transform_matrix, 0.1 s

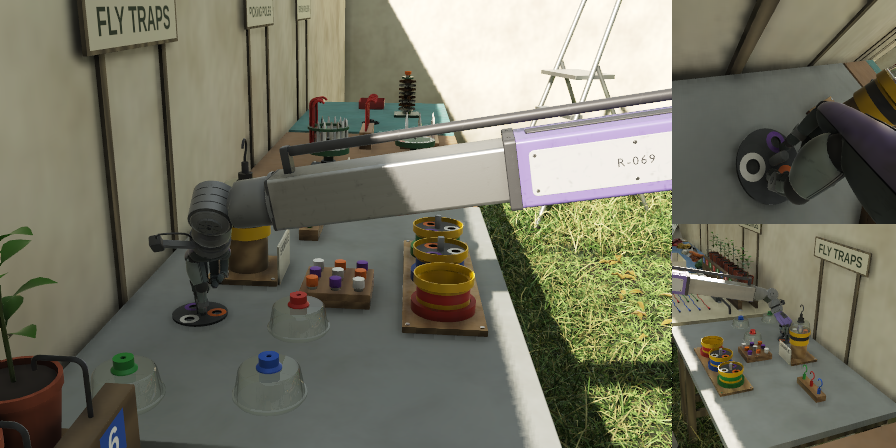R 872 -219 24, 0 0 -100, 34 -94 0, 10, tips 15 27 122, 15 68 123, 6 36 87, -9 32 79, -18 32 70. Base. Camera 598 880 521, 3 -95 -30, -100 -4 0
matrix: 0.940 0.341 0.002 0.872 0.341 -0.940 -0.003 -0.219 0.001 0.003 -1.000 0.024; gripper: 0.010; thumb: 0.015 0.027 0.122; index: 0.015 0.068 0.123; middle: 0.006 0.036 0.087; ring: -0.009 0.032 0.079; little: -0.018 0.032 0.070
base: 0.000 0.000 0.000

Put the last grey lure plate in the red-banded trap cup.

gripper: 0.003; thumb: 0.015 0.032 0.122; index: 0.016 0.062 0.122; middle: 0.006 0.036 0.086; ring: -0.009 0.031 0.077; little: -0.018 0.032 0.071
